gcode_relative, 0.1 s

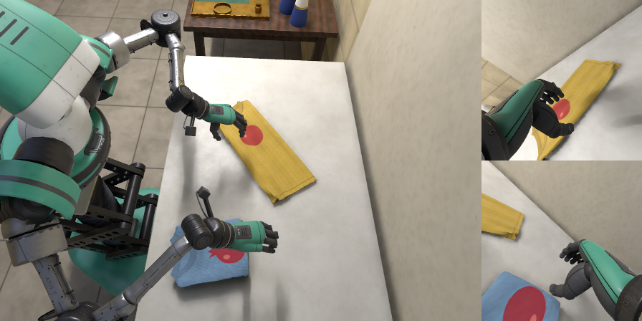R 571 -211 122, 19 6 -98, 96 20 20, 61, tips 15 9 124, 21 85 125, 4 85 125, -13 86 122, -28 88 109. L 483 133 120, 18 3 -98, -97 -18 -19, 60, tips 15 -10 125, 21 -85 125, 4 -84 126, -13 -84 122, -28 -88 109. Camera 528 -500 974, -1 53 -85, 100 4 2

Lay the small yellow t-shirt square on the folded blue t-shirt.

T1 G91 G1 X-1.9 Y14.9 Z-0.2 A0.7 B0.2 C-2.5 S63.7
T2 G91 G1 X8.7 Y3.7 Z-0.5 A-0.4 B0.8 C-3.3 S63.7
